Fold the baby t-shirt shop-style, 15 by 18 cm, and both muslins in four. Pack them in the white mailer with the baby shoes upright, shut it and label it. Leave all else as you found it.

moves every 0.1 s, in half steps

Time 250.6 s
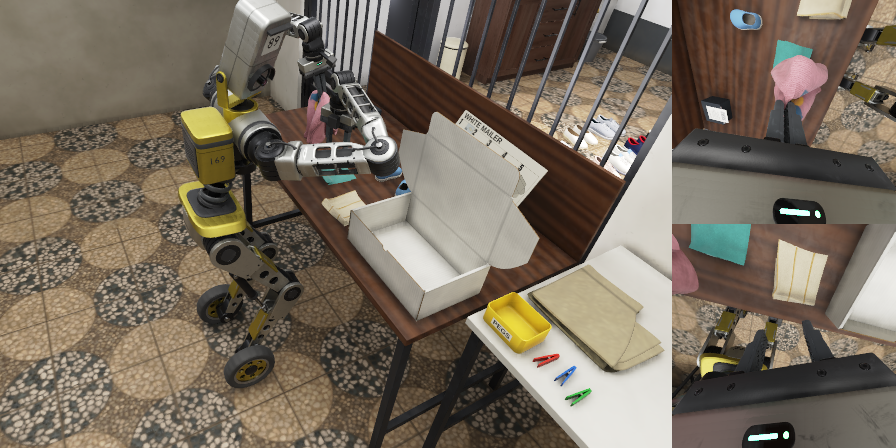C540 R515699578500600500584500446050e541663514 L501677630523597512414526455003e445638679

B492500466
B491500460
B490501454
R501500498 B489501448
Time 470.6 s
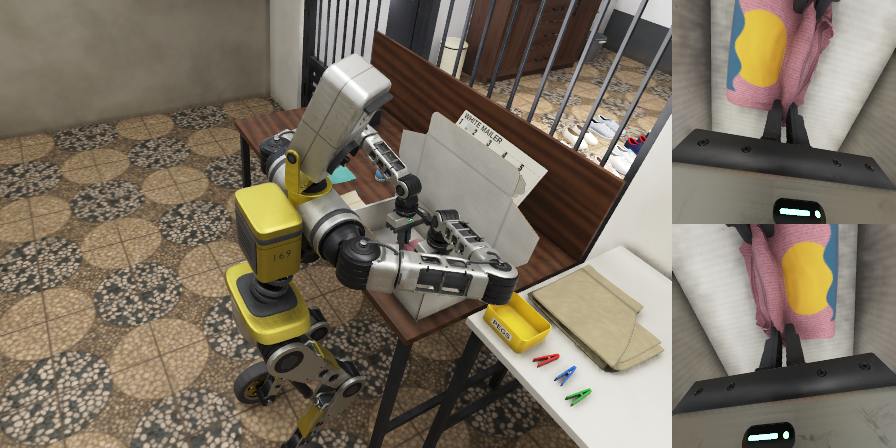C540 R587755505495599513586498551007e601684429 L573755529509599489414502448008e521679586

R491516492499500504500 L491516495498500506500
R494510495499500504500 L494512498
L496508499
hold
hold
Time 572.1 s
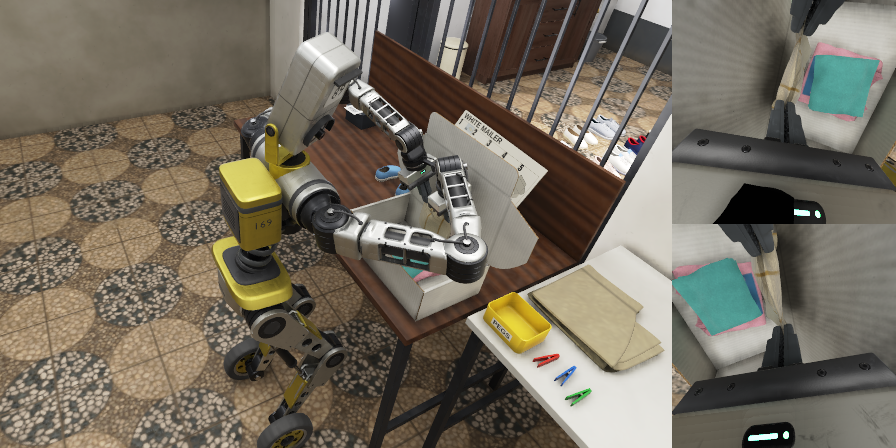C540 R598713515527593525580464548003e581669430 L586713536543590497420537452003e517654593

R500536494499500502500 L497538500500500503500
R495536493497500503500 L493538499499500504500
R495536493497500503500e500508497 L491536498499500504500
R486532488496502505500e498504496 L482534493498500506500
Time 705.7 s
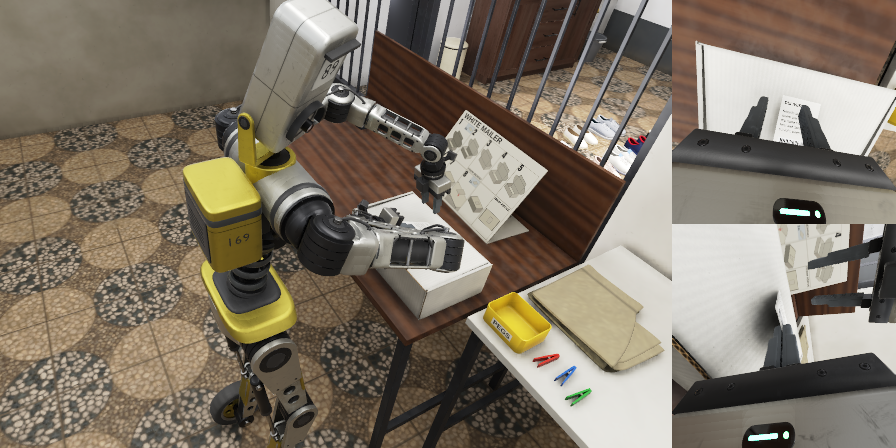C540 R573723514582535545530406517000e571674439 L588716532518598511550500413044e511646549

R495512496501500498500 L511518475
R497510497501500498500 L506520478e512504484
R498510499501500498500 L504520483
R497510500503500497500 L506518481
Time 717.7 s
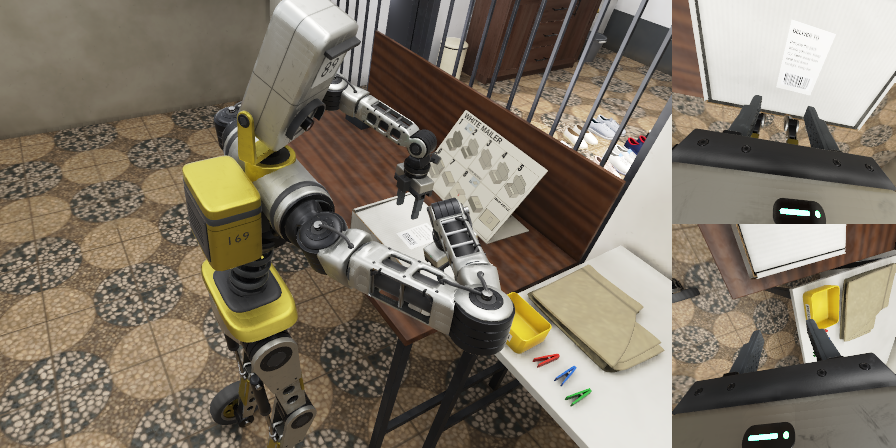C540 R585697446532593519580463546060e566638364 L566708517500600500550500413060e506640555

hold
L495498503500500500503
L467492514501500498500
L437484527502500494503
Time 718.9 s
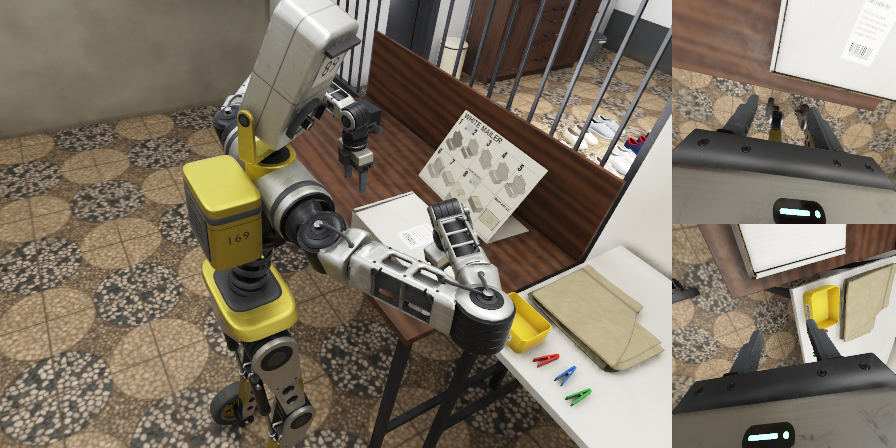C540 R585697446532593519580463546060e566638364 L529699532511599506550499414068e470632576

L455488519503500497500
hold
L501500498
hold
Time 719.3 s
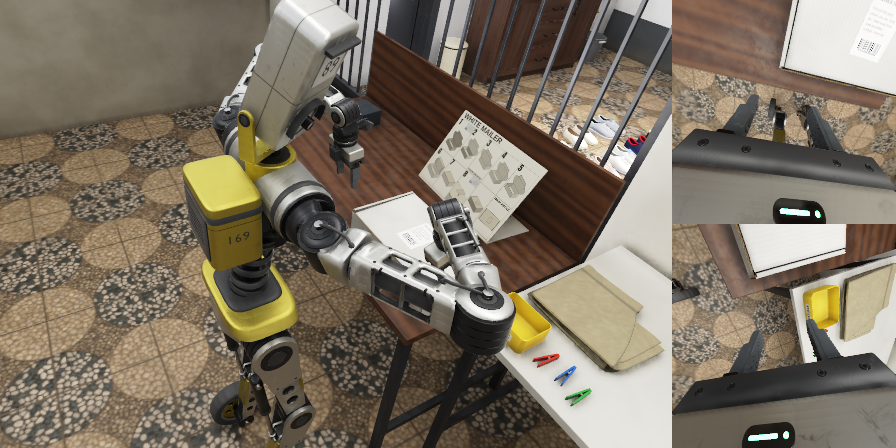C540 R585697446532593519580463546060e566638364 L523697534512599507550500414068e463632578

hold
hold
hold
hold
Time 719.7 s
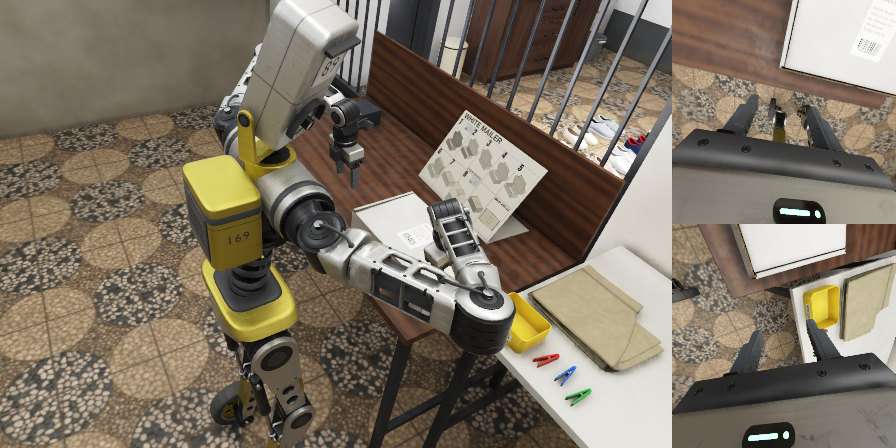C540 R585697446532593519580463546060e566637364 L523697534512599507550500414068e463632578

hold
hold
hold
hold
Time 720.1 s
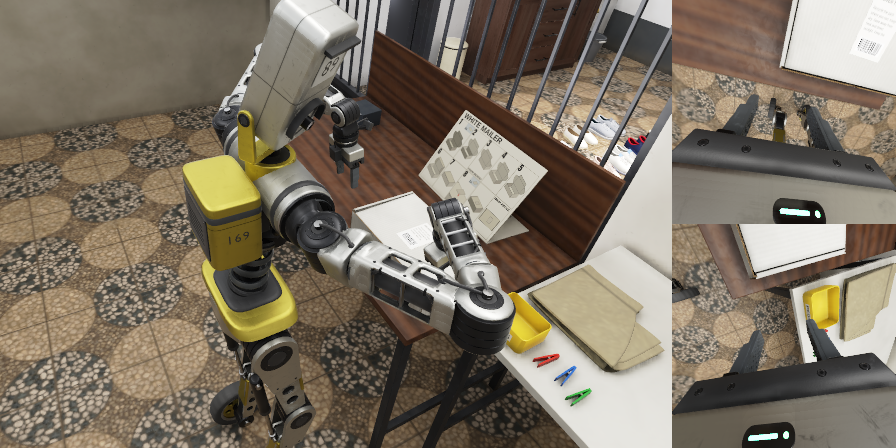C540 R585697446532593519580463546060e566637364 L523697534512599507550500414068e463632578

done
